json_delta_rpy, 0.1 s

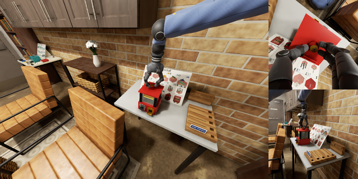R 701 -113 209, -1 3 -100, -6 100 3, 31, tips 0 -27 177, 15 26 178, -15 26 178. Base. Head 4 37. Camera 129 -21 586, 80 7 -60, 7 -100 -2

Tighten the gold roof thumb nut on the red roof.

{"arm": {"position": {"x": 0.5, "y": -0.7, "z": -0.1}, "rotation": {"roll": 0.0, "pitch": 0.0, "yaw": 10.4}}}
